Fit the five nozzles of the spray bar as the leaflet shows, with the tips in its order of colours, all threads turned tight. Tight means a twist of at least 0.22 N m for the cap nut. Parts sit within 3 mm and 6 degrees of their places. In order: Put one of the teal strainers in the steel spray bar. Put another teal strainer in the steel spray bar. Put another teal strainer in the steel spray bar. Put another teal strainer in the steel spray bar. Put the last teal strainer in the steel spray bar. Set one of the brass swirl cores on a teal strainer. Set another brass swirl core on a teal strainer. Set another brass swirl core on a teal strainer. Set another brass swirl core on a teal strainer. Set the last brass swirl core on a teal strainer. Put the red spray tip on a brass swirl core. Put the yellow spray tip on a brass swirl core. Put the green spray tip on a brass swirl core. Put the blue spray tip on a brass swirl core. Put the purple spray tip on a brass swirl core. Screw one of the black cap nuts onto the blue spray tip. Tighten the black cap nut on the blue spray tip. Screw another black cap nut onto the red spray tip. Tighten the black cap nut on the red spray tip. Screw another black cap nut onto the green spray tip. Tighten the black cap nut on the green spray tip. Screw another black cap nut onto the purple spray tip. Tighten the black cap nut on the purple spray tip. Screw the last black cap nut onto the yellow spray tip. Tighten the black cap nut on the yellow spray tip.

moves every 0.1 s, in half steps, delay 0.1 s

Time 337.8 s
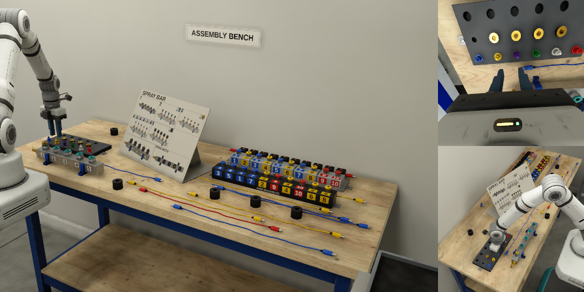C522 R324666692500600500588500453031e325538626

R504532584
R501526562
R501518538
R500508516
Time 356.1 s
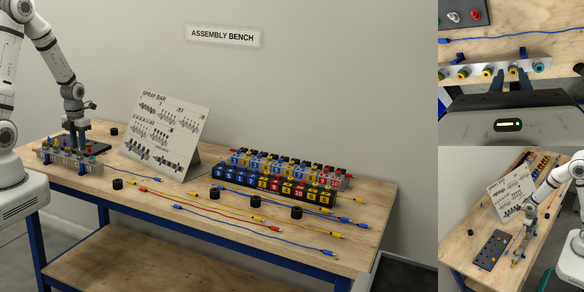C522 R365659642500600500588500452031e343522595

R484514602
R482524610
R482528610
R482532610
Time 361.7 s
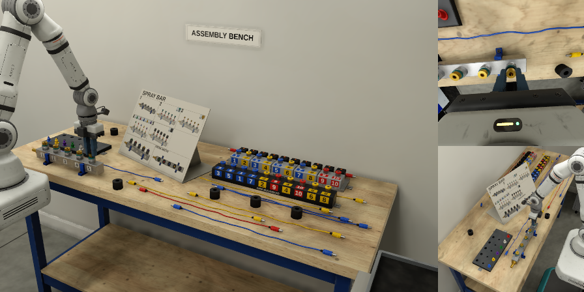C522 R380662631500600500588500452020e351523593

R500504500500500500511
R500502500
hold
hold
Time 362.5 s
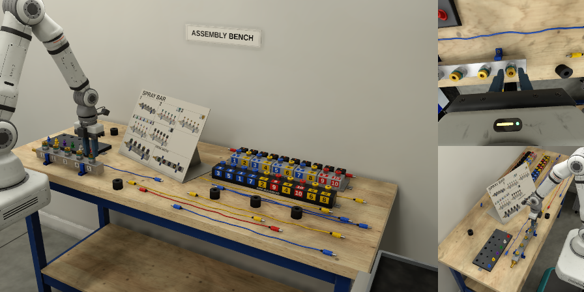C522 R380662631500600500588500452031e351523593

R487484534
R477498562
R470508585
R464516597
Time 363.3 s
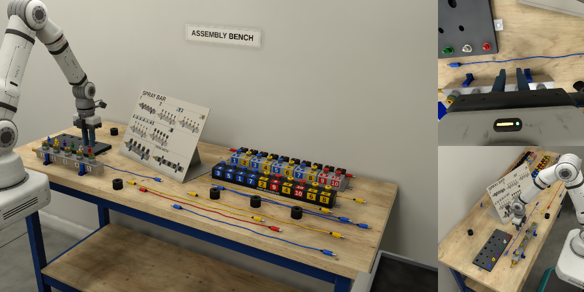C522 R370664659500600499588500452023e348528607

R470526579
R479522556
R487516534
R492508516
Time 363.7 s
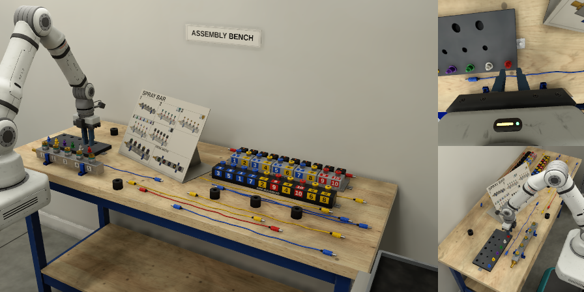C522 R365669673500600499588500452023e346535619

hold
hold
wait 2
R502512500
R502526500
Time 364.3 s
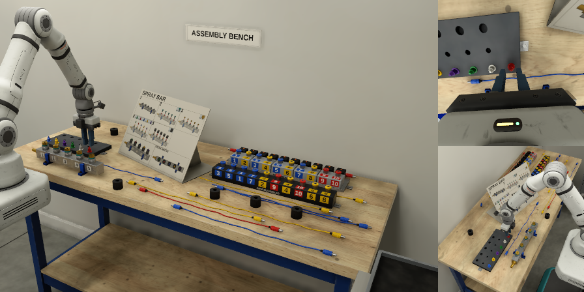C522 R364669675500600500588500452023e346537621

R502532500
R500526500
R500518498
R500510500
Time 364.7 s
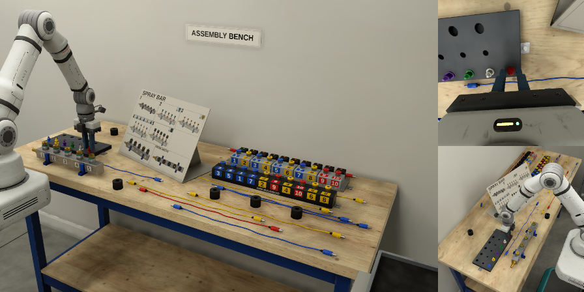C522 R364675675500600500588500452023e347539624

hold
R500502500
R500500500500502500485
hold
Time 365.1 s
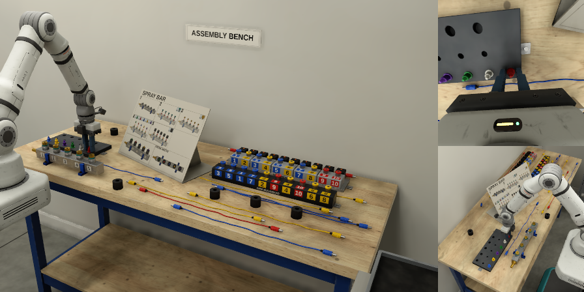C522 R364676675500600500588500452023e348540625

R500500500500500500500
hold
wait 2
R500498500500500500496
R500490498
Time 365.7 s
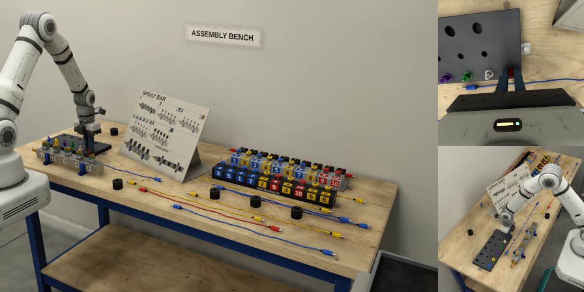C522 R364676675500600500588500452012e348540625

R496478496
R482466486
R465458473
R447452457
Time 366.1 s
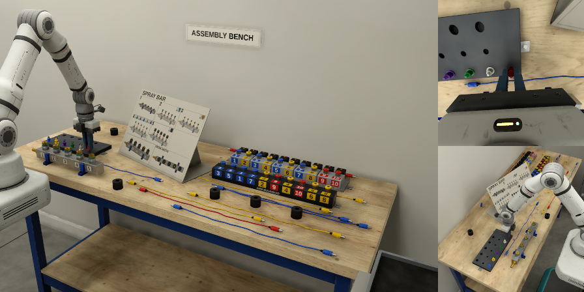C522 R363672674500600500588500452012e346538622

R435446447
R429446441
R427450439
R431460443
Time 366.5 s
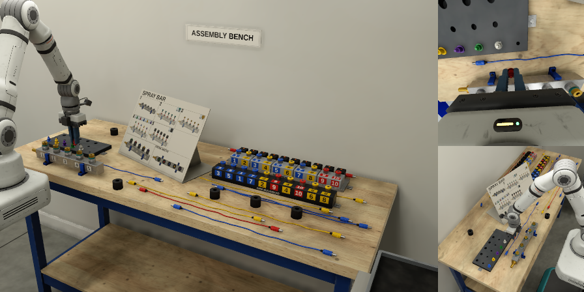C522 R351662665500600500588500452012e338528610

R437470451
R455488465
R474504479
hold
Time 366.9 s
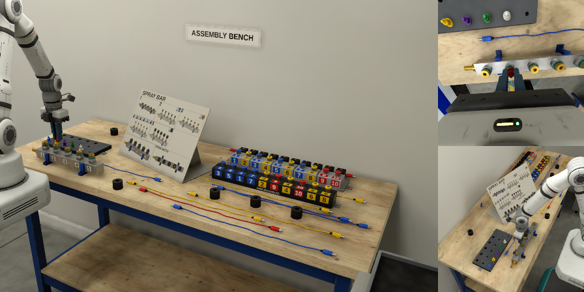C522 R338656655500600500588500452012e332522600

hold
hold
hold
R498504500
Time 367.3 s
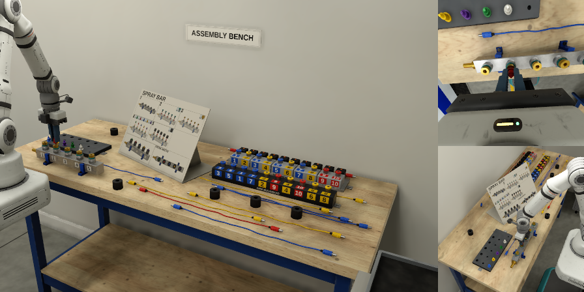C522 R337657654500600500588500452012e331522600

R498508500
R498510498
R500510500
R500508500
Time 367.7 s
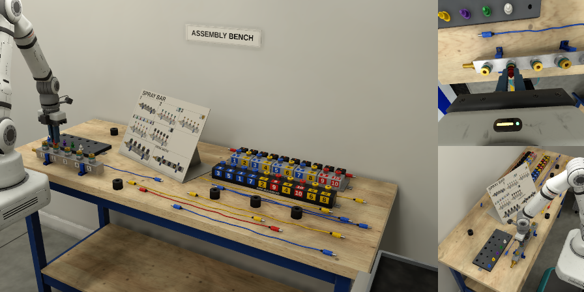C522 R337658654500600500588500452012e331523601

R500508500
hold
R500502500500500500511
hold
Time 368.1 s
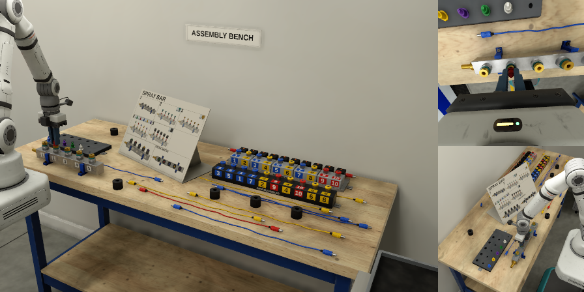C522 R337660654500600500588500452012e331524602

hold
hold
hold
hold
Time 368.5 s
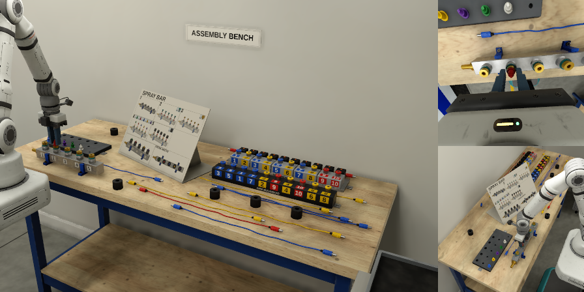C522 R337660654500600500588500452023e331524602

R500498500
R500482500
R500464502
R492446516
R485442536
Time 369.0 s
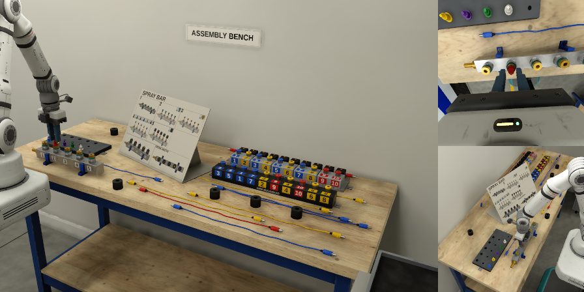C522 R337655654500600500588500452023e331522600

R473466567
R466498591
R460528603
R460542603
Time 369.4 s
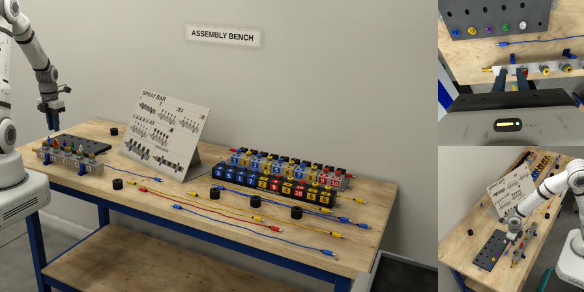C522 R332650666500600500588500452023e329523602

R460552597
R462556595
R466558589
R470556579
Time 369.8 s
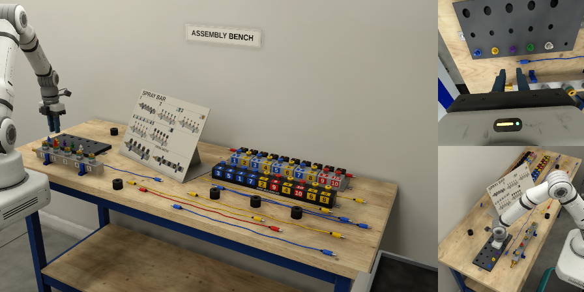C522 R324661688500600499588500452023e326534620

R479544556502500500500
R487530534
R494514514
hold
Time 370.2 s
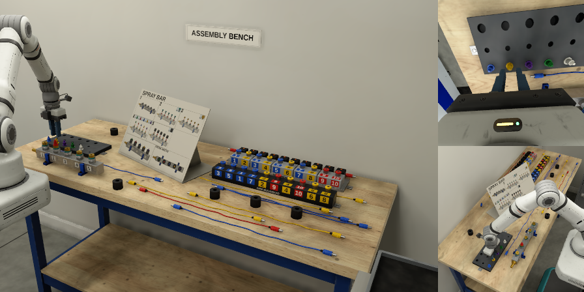C522 R320669698500600499588500452023e323544632

hold
R500500500
hold
R500508500
R498520498
R498530498
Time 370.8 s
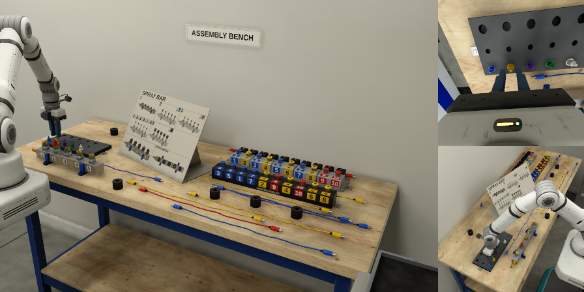C522 R320669699500600500588500452023e323545633

R498528500
R500522500
R500516500
hold
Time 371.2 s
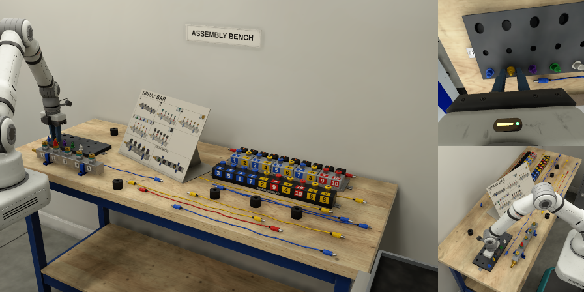C522 R320675699500600500588500452023e323548635

R500502500
hold
R500500500500500500486
hold
hold
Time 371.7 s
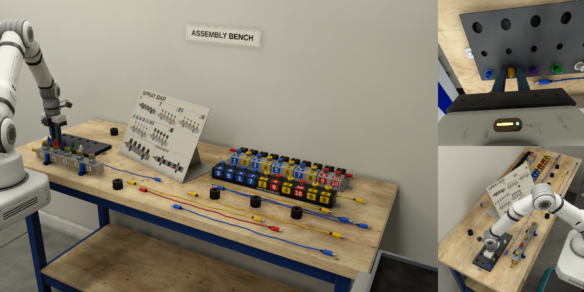C522 R320676698500600500588500452023e323548636

hold
hold
hold
R500492498500500500496
R502478498
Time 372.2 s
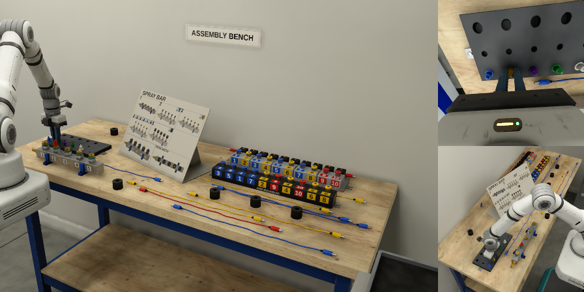C522 R320676699500600500588500452012e323548636

R512462486
R529452463
R547452439
R561458423
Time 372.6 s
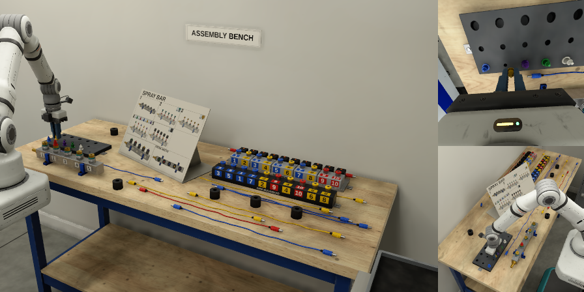C522 R323669694500600500588500452012e324543631

R566466415
R568472415
R568476415
R568478415
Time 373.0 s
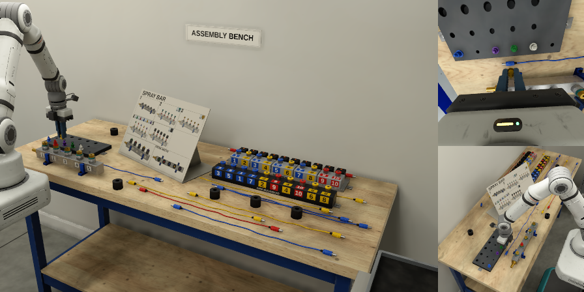C522 R336662677500600500588501452012e331533619

R568482413
R568482413
R568486413
R568486413
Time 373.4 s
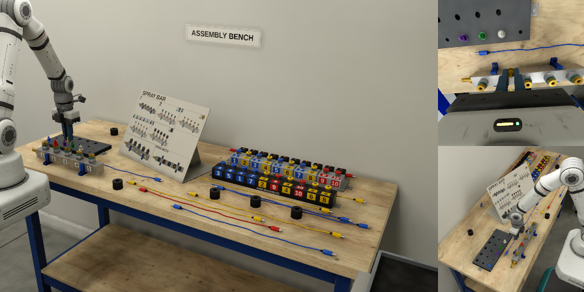C522 R348659662500600500588500452012e336526606

R566490415
R562492421
R551498435
R535502457
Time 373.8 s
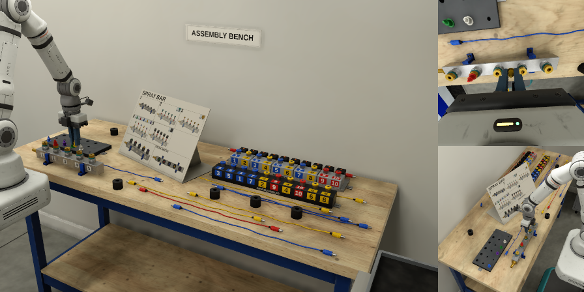C522 R361657644500600500588500452012e341521595

R520504478
R508504492
hold
hold
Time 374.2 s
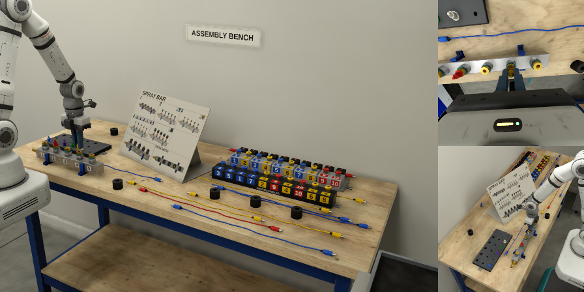C522 R366657638500600500588500452012e342521592

hold
R500502500
R500506500
R500510500
R500510500
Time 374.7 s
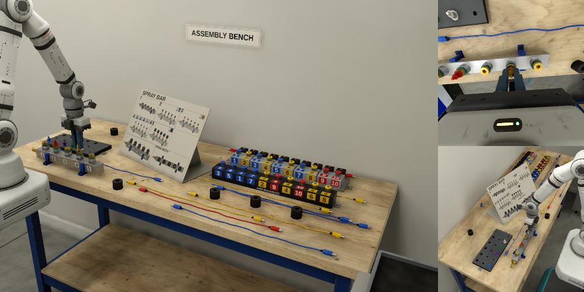C522 R366658638500600500588500452012e343521593

R500508500
R500506500
R500504500
R500502500500500500511
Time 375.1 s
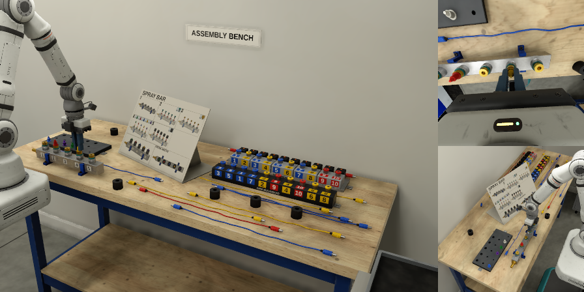C522 R366660638500600500588500452012e343522594

hold
hold
hold
R500498500
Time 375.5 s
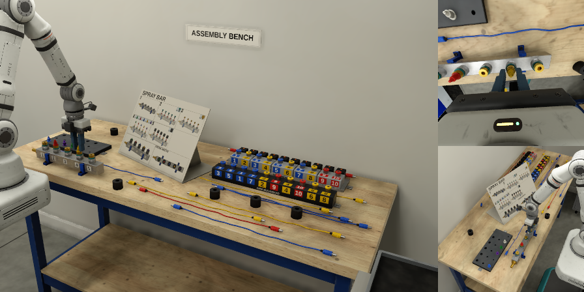C522 R366660638500600500588500452023e344522594

R500486500
R498468502
R492450512
R485444528
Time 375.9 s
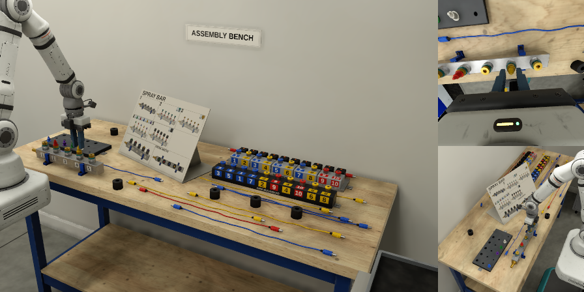C522 R365656639500600500588500452023e342521592

R471462557
R460488579
R454514593
R454528593
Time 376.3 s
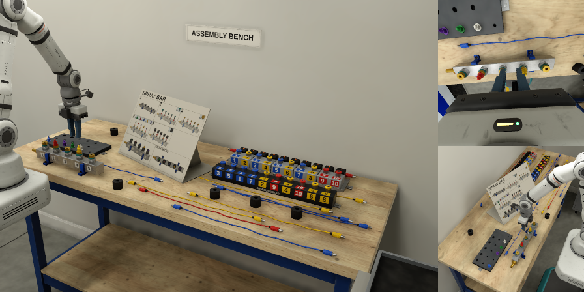C522 R359650651500600500588500452023e339520592

R454538589
R454542589
R456546587
R456548585
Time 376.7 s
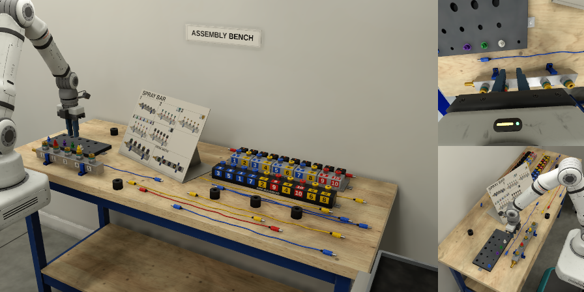C522 R350657669500600499588499452023e338527608

R459548577
R465546569
R477536548
R485524528
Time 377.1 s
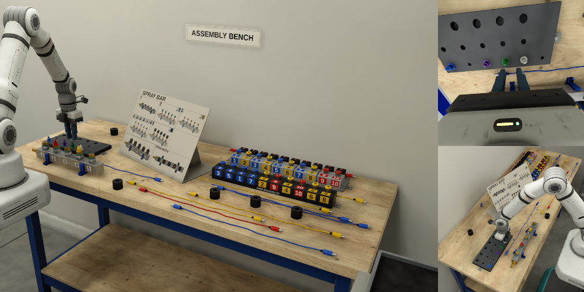C522 R343667684500600499588500452023e335536623

R492510512
hold
hold
hold
hold
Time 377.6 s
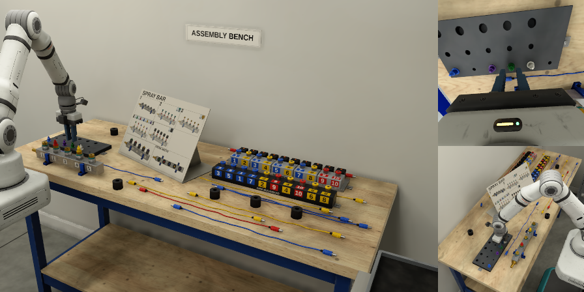C522 R342669687500600500588500452023e335539626

hold
R502512500
R502526500
R502532500
R500528500
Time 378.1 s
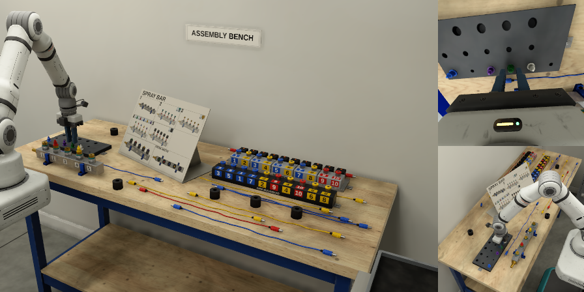C522 R342672687500600500588500452023e335541628

R500518500
R500512500
hold
hold
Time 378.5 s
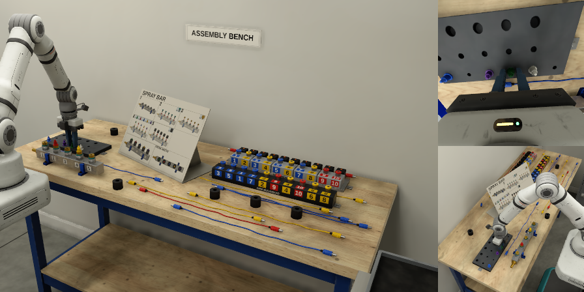C522 R342676687500600500588500452023e335543630

hold
R500500500500500500486
hold
hold
hold
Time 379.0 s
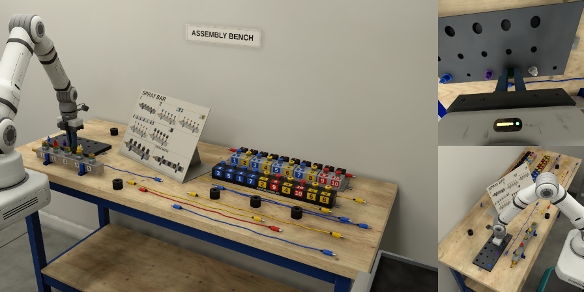C522 R342676687500600500588500452012e335543630

hold
R500498498500500500496
R500494498
R500484500
R494472492
R484464478
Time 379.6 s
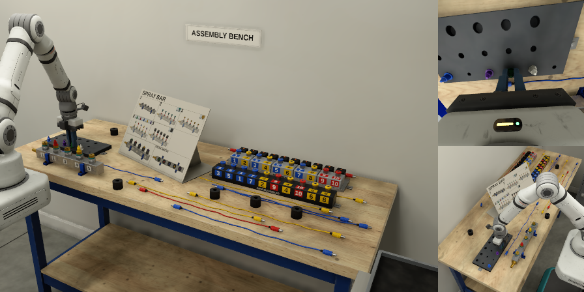C522 R342675687500600500588500452012e335542630

R469456461
R459448443
R451444433
R447444427
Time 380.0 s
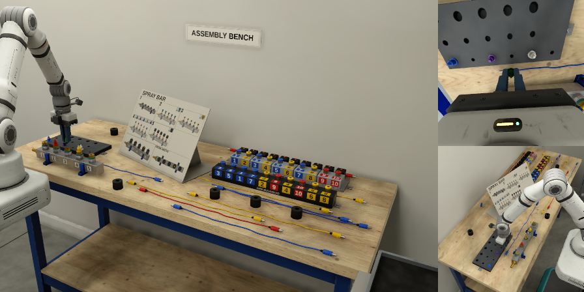C522 R337666680500600500588500452012e332535621

R447452429
R451464433
R461480447
R475498464
